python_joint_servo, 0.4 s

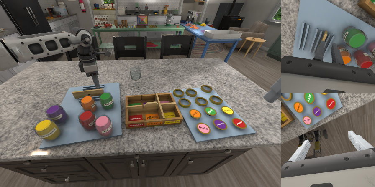R joints 119 72 -92 112 -71 110 -137, 357 -330 248, 0 0 -100, 0 -100 0, 110. L joints 96 48 -97 80 -85 89 -28, 517 296 108, 0 0 -100, -87 -50 0, 21. Torso joints 355. Base. Head 9 42. Camera 123 13 426, 74 12 -67, 16 -99 0
right.servo_j([2.077, 1.256, -1.609, 1.952, -1.247, 1.918, -2.391])
right.gripper.move(0.110)
left.servo_j([1.681, 0.843, -1.684, 1.403, -1.490, 1.551, -0.493])
left.gripper.move(0.021)
torso.move(0.355)
base.move(0.000, 0.000, 0.000)
head.move(0.156, 0.730)

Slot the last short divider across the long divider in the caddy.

left.servo_j([1.662, 0.917, -1.682, 1.371, -1.513, 1.542, -0.786])
head.move(0.158, 0.730)
